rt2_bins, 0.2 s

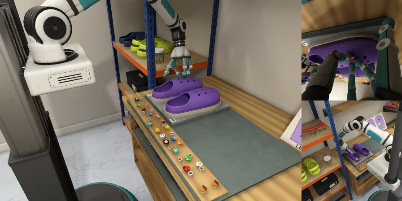R 645 114 109, -10 -38 -92, 43 -85 30, 17, tips 0 -15 147, 104 -33 137, 10 14 146, -10 14 147, -105 -34 136. Base. Camera 84 -767 541, 34 80 -49, 91 -41 -5

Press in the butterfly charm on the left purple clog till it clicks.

0 128 128 128 128 128 128 251 128 128 128 128 128 128 127 128 128 128 128 128 127 127 127 128 128 128
